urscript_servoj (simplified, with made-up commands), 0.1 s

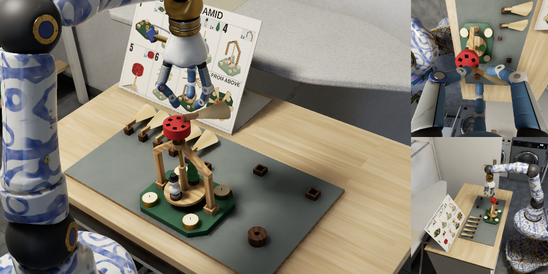R joints -18 13 -30 94 7 79 27, 463 -50 283, -7 2 -100, 75 -65 -7, 33, tips 0 -26 147, 21 12 146, -21 12 146. Torso joints 503. Base. Camera -375 -594 959, 67 41 -61, 47 -88 -8
servoj([-0.3154, 0.2301, -0.5297, 1.6382, 0.1226, 1.3822, 0.4791])
rq_move(196)
set_thumb([0.000, -0.026, 0.147])
set_index([0.021, 0.012, 0.146])
set_middle([-0.021, 0.012, 0.146])
set_torso([0.503])
set_base([0.000, 0.000, 0.0000])

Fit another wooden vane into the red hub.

servoj([-0.3067, 0.3493, -0.4881, 1.5232, 0.1728, 1.3991, 0.4305])
rq_move(195)
set_thumb([0.000, -0.025, 0.147])
set_base([0.000, 0.000, 0.0001])
